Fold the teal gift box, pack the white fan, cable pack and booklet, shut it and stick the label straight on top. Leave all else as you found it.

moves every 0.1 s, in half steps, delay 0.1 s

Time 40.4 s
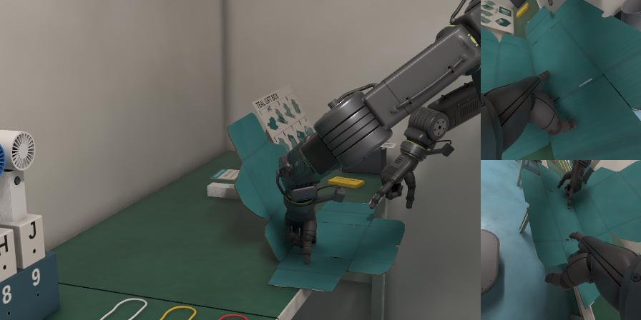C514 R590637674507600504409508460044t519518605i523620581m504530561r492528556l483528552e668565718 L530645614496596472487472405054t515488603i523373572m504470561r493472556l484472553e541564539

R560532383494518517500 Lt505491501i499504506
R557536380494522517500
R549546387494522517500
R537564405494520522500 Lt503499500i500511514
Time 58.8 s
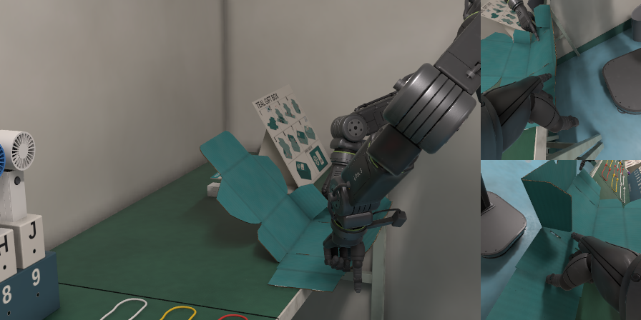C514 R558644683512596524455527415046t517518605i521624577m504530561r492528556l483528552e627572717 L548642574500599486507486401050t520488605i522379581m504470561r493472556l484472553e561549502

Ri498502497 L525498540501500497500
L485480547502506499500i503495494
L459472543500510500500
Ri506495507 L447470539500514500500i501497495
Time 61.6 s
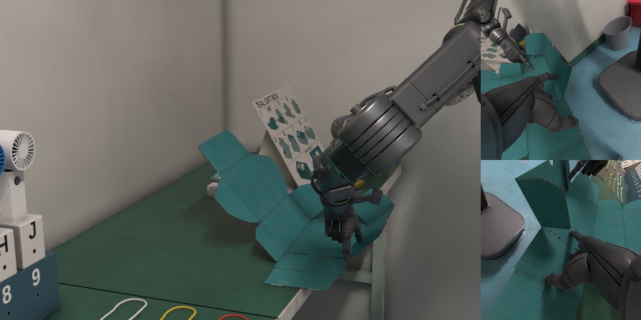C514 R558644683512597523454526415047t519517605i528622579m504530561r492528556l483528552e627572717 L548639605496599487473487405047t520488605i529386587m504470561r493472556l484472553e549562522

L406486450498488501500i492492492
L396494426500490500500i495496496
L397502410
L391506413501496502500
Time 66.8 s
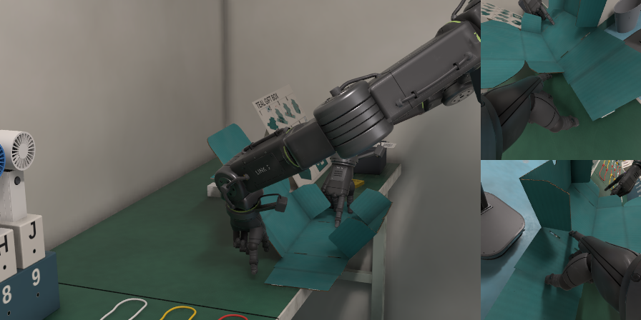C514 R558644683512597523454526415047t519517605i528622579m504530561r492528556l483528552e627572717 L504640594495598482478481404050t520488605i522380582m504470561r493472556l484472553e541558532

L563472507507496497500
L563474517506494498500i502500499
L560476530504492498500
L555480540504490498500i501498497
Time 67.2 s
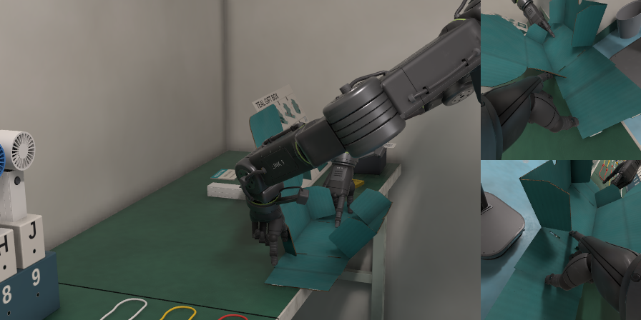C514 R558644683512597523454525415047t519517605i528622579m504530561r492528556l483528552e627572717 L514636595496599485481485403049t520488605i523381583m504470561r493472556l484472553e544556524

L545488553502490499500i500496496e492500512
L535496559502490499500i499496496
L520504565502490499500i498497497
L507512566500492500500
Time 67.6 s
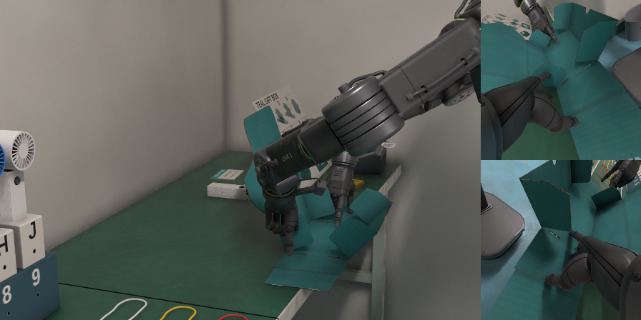C514 R558644683512597523454525415047t518517605i528622579m504530561r492528556l483528552e627572717 L520634603497599486486486402051t520488605i522378579m504470561r493472556l484472553e543556525

L494522565500492500500i499501501
L487528557500492500500i500503503
L488522539i501502503
L492514523i502504504
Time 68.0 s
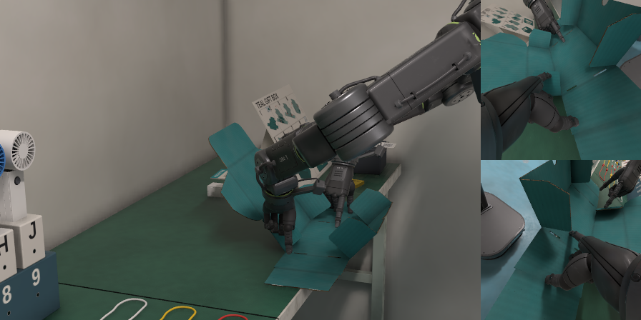C514 R558644683512597523454526415047t519517605i528622579m504530561r492528556l483528552e627572717 L519638613498599486490486401050t520488605i522379581m504470561r493472556l484472553e541560533

Li502503503
Li502500500
Li500498498
Li499497496
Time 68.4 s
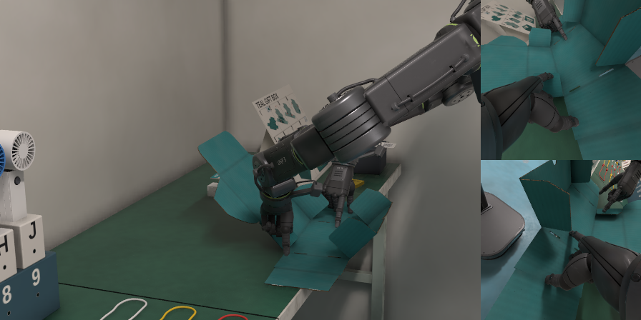C514 R558644683512597523454526415047t519517605i528622579m504530561r492528556l483528552e627572717 L518639615498599486491486401050t520488605i524381583m504470561r493472556l484472553e540561536

Li496497495
Li495497495
Li495498497
L500498500i497500501
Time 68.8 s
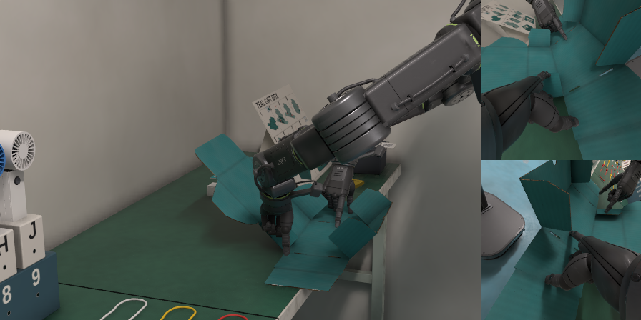C514 R558644683512597523454526415047t519517605i528622579m504530561r492528556l483528552e627572717 L518639615498599486491486401051t520488605i520377578m504470561r493472556l484472553e541561536

Li501503506
Li505505507
Li507507509
Li507507507
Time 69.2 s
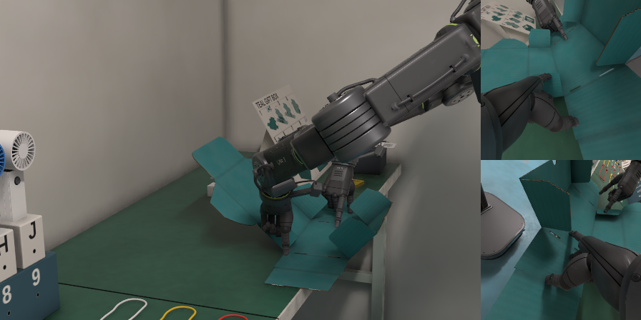C514 R558644683512597523454526415047t519517605i528622579m504530561r492528556l483528552e627572717 L518639615498599486491486401050t520488605i522380583m504470561r493472556l484472553e540561536

Li505503503
Li500495494
Li494494494
Li488494494
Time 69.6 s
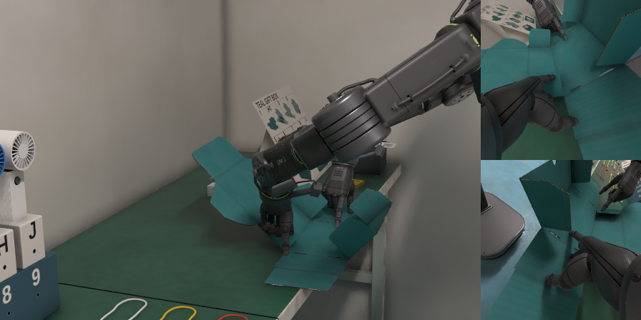C514 R558644683512597523454526415047t519517605i528622579m504530561r492528556l483528552e627572717 L518639615498599486491486401048t520488605i527383586m504470561r493472556l484472553e540561536

R507506501506498498500 L507496497i488495493
R506500500510500494500 L521492487498502501500i489495493
R506494498514500492500 L534488478496504500500i496495493
R504488494518500491500 L543486472494506500500i505495494
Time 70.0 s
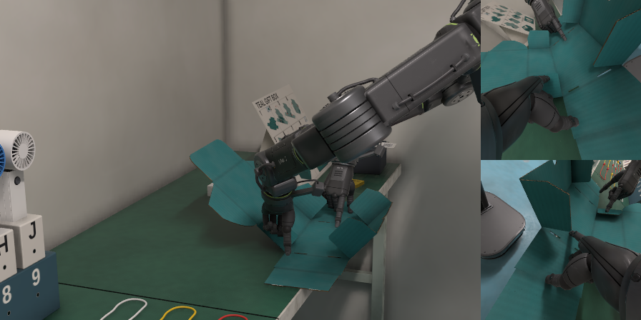C514 R558644683512596524454527415047t518517605i528622579m504530561r492528556l483528552e627572717 L520638614498599486491486401050t520488605i513379580m504470561r493472556l484472553e541561535

R504486494518500491500 L549482461i510497496
R505490496514500492500 L556472447496500500500i508501502
R506494498510500494500 L563456438500490500500
L570436439504478500500i501502502
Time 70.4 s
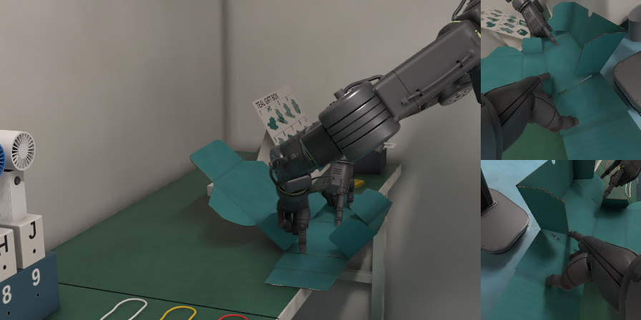C514 R558642683516594530455534418046t517517606i530620581m504530561r492528556l483528552e625571717 L527635607497599483489483402051t520488605i522377578m504470561r493472556l484472553e543558528

R504500498506500498500 L575420446511464500500
L580408457517454500500
Ri488502498 L571414469517454500500i501498498
L549440482513468499500
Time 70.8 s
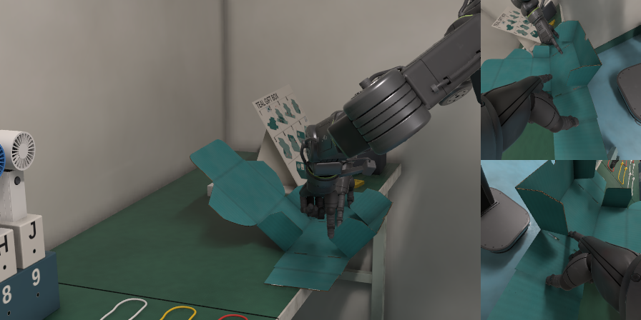C514 R558642682517593532455536418046t517517606i530619582m504530561r492528556l483528552e625571717 L539623599499599489509489401050t520488605i522380583m504470561r493472556l484472553e550552513

R503502501i487502497
Ri487500499 Li500499499
Ri492498502 L503496501
Ri499496505
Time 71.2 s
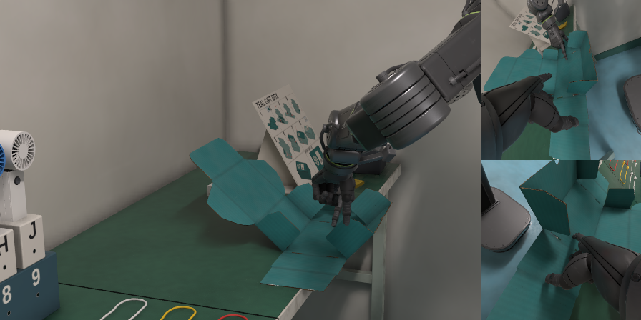C514 R559642682517593533455537418046t519518605i514623578m504530561r492528556l483528552e624571717 L543617597500600493519493402051t520488605i523378580m504470561r493472556l484472553e554549507

Ri509494508
Ri512492508
R502500499500500500500i512493507
Ri512494505
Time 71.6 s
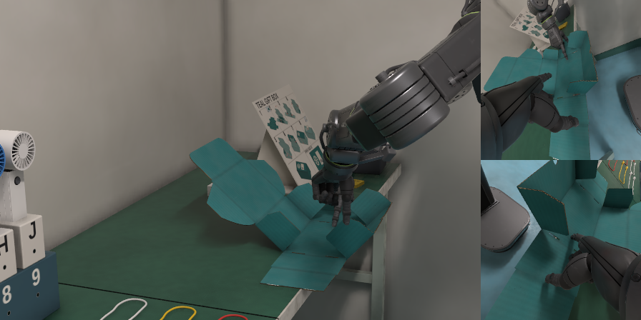C514 R558641682517593532455536419044t519518605i520620582m504530561r492528556l483528552e624571717 L543617597501600493519493402051t520488605i523378580m504470561r493472556l484472553e554549507

R504502500i512495503
Ri509497501
Ri503500500
Ri494502500
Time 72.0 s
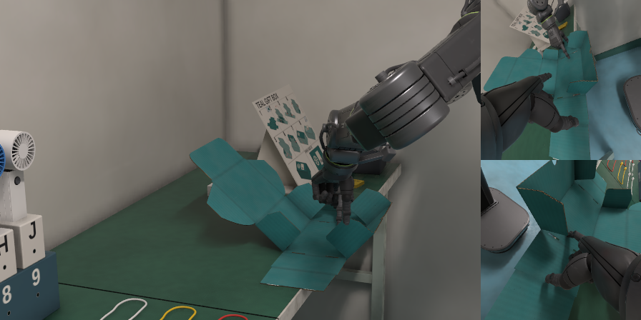C514 R558641682517593532455536418043t519518605i531617583m504530561r492528556l483528552e624571717 L543617597501600493519493402051t520488605i523378580m504470561r493472556l484472553e554549507

R505504502503498497500i487501501 L501500502
R505506502505498496500i487502498 L501502502
Ri487502497
Ri488505492
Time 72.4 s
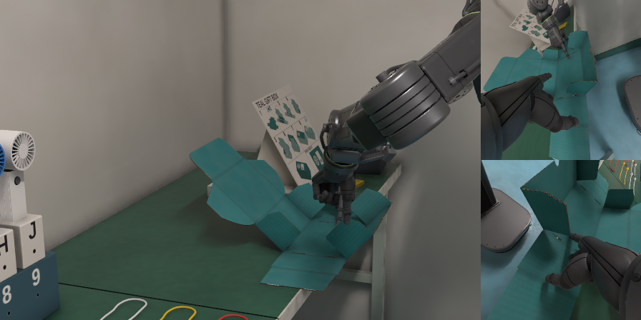C514 R559641683517593532456537418045t519518605i523621582m504530561r492528556l483528552e624571717 L544617598501600493519493402051t520488605i523378580m504470561r493472556l484472553e554549507

Ri488504492 L498502501
Ri494504493
Ri504504493
Ri513504494
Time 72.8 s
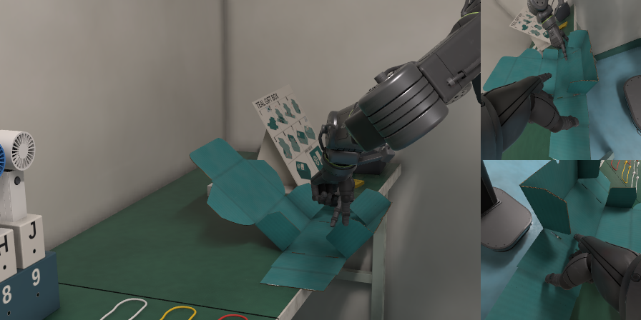C514 R559642683518593533456538418047t519518605i514625575m504530561r492528556l483528552e624571717 L543618598501600493519493402051t520488605i523378580m504470561r493472556l484472553e554549507

Ri514503495
Ri513500498
Ri503495507
R504500500i496493510 L504498498
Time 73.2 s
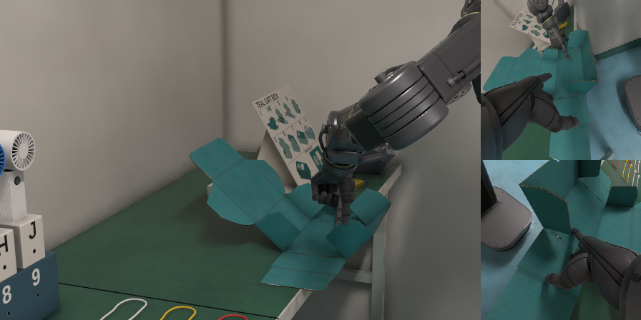C514 R559642683518592534456538419048t519518605i530627571m504530561r492528556l483528552e624572717 L543618598501600493519493402051t520488605i523378580m504470561r493472556l484472553e554549507

Ri492493510
Ri488492511
Ri486492510
Ri486491510
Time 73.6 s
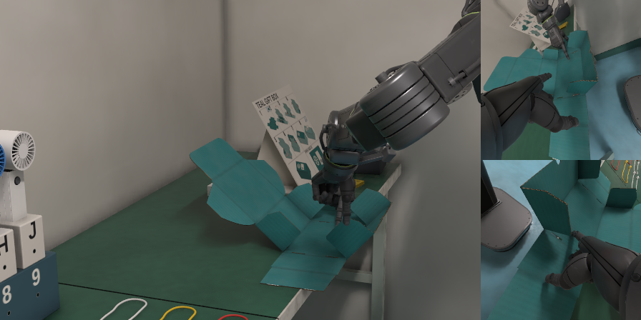C514 R559642682518593533456538418046t519518605i523624577m504530561r492528556l483528552e624571717 L543618597501600493519493402051t520488605i523378580m504470561r493472556l484472553e554549507

Ri489487512 L501500502
R500504504i494489511 Lt497499500i500503504m500500503r500501503l501500502
Ri500491509 L514496518507488495500t493502499i496537523m499481535r498484536l499492526
Ri505492508 L536490541516470491500i495551524m499463543r497465544l493466539
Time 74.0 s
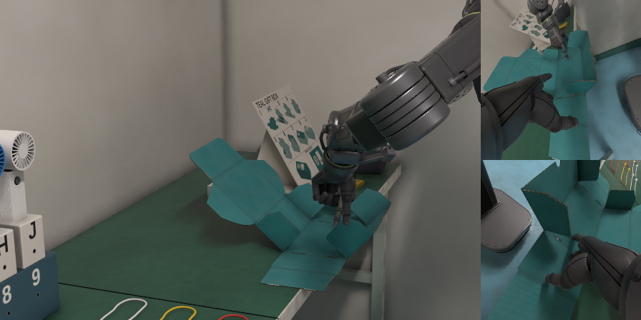C514 R559642682517593532457537418045t519518605i517621581m504530561r492528556l483528552e624571717 L543618598501600493519493402049t518488605i522381583m504471564r493473559l484472555e554549507

Ri510493507 L555482562523454488500m499468531r497465534l492458532
Ri511492507 L567478574529444486500t498501500i498521503m500480510r499477511l495468512
Ri511492507 L570478577533440486500m500490503r500486503l499487500
L571482575535438486500l500495499
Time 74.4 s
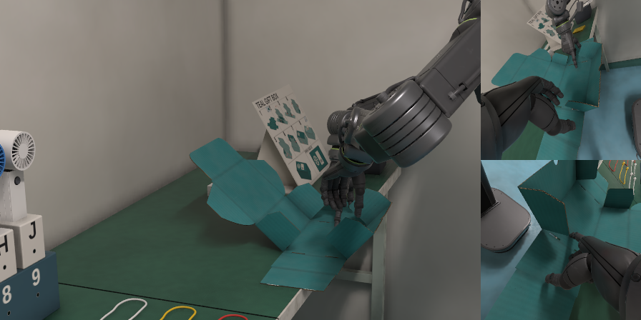C514 R558642682517593532455536418045t519518605i524621581m504530561r492528556l483528552e624571717 L551616607507600506542502409044t513490604i517430605m504437603r490438601l477433592e556556509

Ri505492507 L567490563537438489500
Ri500492507 L560502551538438493500l500498500
Ri496492508 L555512540537438496500
Ri493493508 L552518533536440498500e608584521
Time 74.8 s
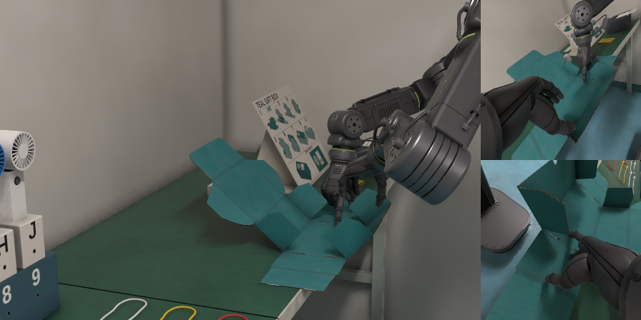C514 R559642682518593532455536419044t519518605i526620581m504530561r492528556l483528552e624571717 L561614618507596528570515430046t512490604i517431605m503432605r490431602l477429592e565571513

Ri492493508 L541520527530452499500
Ri492493508 L527522519520470501500
L512524514
Ri496492508 L505524511
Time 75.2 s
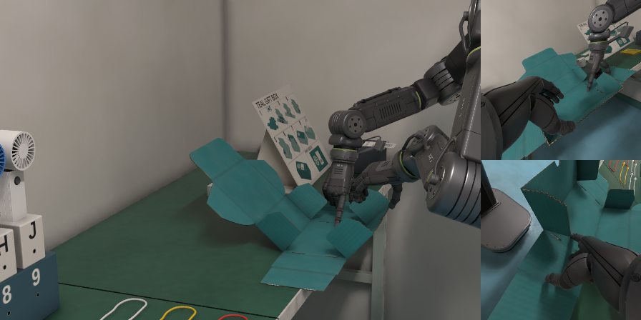C514 R559642682517593532456536418045t519518605i520621581m504530561r492528556l483528552e624571717 L567617623499590543584524452046t512490604i517431605m503432605r490431602l477429592e579582517

Ri499498502 L499534509
Ri502502497 L496552510
Ri504503495 L494566511
Ri505502496 L494572511
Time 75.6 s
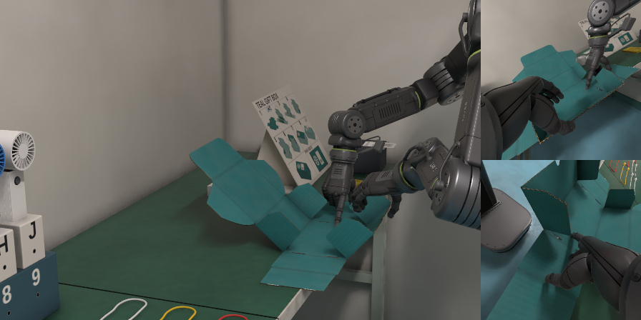C514 R559642683517593532456537418046t519518605i522623579m504530561r492528556l483528552e624571717 L567624625498590544585525453046t512490604i517431605m503432605r490431602l477429592e582584518

Ri504498501 L494560507e504512516
Ri502495506 L497538503
Ri500492510
Ri499495507
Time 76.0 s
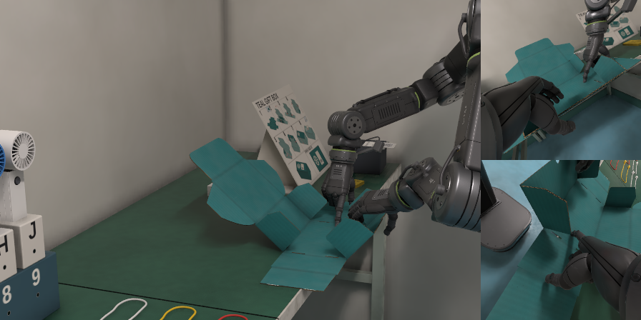C514 R559642683518593533456537418046t519518605i524623578m504530561r492528556l483528552e624571717 L565633626498590544585525453046t512490604i517431605m503432605r490431602l477429592e583586521

Ri498496506
Ri497495506
Ri496493508
Ri496492509
Ri497491509
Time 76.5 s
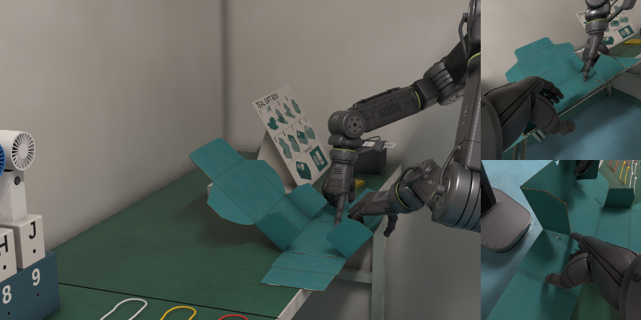C514 R559642682517593532456537418045t519518605i522621581m504530561r492528556l483528552e624571717 L565633626498590544585525453046t512490604i517431605m503432605r490431602l477429592e583587521

Ri498494506 L499500498
Ri499498502
Ri500498502
Ri500497502
Ri501497503
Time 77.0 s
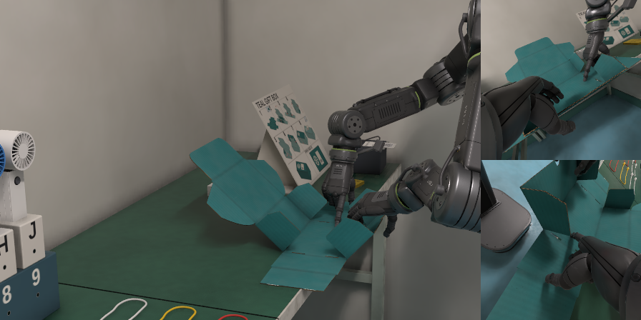C514 R559642683517593532456537418045t519518605i522622580m504530561r492528556l483528552e624571717 L565633626498590544585525453046t512490604i517431605m503432605r490431602l477429592e583587521

Ri500495505
Ri500493508
Ri499493509 L500498500t500496500i500503500m500503500r500503500l500503500
Ri499494507 L498498501499500498500t500495500i500505500m500505500r500505500l500505500
Ri499493508 L496496502t500495500i500505500m500505500r500505500
